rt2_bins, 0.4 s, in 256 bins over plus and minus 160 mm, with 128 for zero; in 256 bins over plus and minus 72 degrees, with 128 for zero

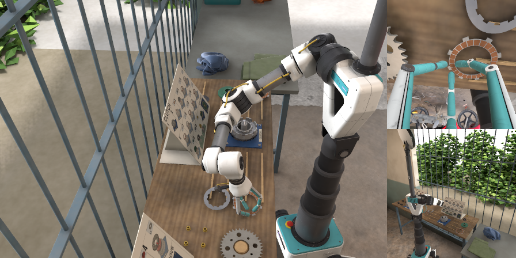R 389 135 27, -26 5 -97, -62 -77 13, 20, tips 0 -17 200, 14 8 200, -14 8 199. Base. Camera 683 931 1257, -9 -72 -68, -98 17 -5

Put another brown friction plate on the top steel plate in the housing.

0 128 128 124 128 128 128 217 128 128 128 128 128 128 128 128 128 128 128 128
